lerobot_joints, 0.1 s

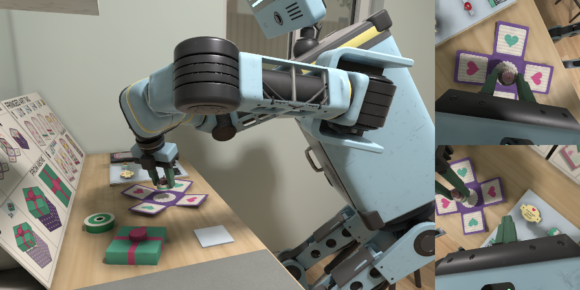R joints 92 9 -40 79 -121 99 -28, 610 -27 92, 10 41 -91, 97 -25 -1, 0. L joints -48 146 67 96 -63 58 -57, 515 100 49, -11 -37 -92, -95 31 -1, 39. Torso joints 337. Base. Camera 320 853 337, 6 -97 -23, -100 -7 1
{"right_j1.pos": 91.9, "right_j2.pos": 9.1, "right_j3.pos": -39.8, "right_j4.pos": 79.0, "right_j5.pos": -120.8, "right_j6.pos": 99.1, "right_j7.pos": -27.7, "right_grip.pos": 0, "left_j1.pos": -47.6, "left_j2.pos": 146.0, "left_j3.pos": 67.2, "left_j4.pos": 96.5, "left_j5.pos": -63.3, "left_j6.pos": 58.1, "left_j7.pos": -56.9, "left_grip.pos": 35, "t1.pos": 336.8, "forward.pos": 0.0, "left.pos": 0.0, "turn_left.pos": 0.0}

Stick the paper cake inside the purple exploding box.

{"right_j1.pos": 91.9, "right_j2.pos": 9.1, "right_j3.pos": -39.8, "right_j4.pos": 79.0, "right_j5.pos": -120.8, "right_j6.pos": 99.1, "right_j7.pos": -27.7, "right_grip.pos": 0, "left_j1.pos": -48.0, "left_j2.pos": 146.3, "left_j3.pos": 67.0, "left_j4.pos": 96.2, "left_j5.pos": -63.4, "left_j6.pos": 57.7, "left_j7.pos": -57.0, "left_grip.pos": 33, "t1.pos": 336.8, "forward.pos": 0.0, "left.pos": 0.0, "turn_left.pos": 0.0}
